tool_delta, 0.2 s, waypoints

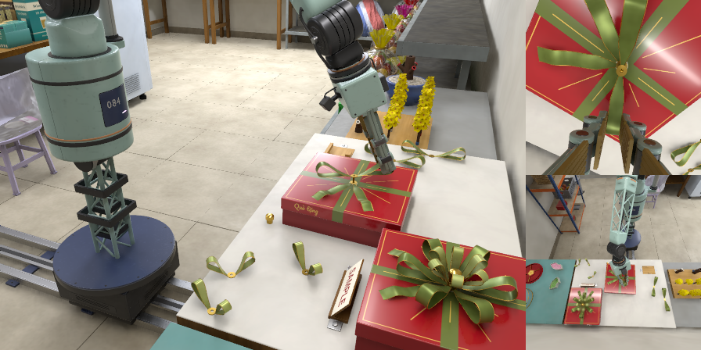R 286 468 918, 42 91 3, -9 0 100, 19. Base. Camera 600, 0 48 88, 100 1 0

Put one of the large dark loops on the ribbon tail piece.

R505500511500500500499 B500500500
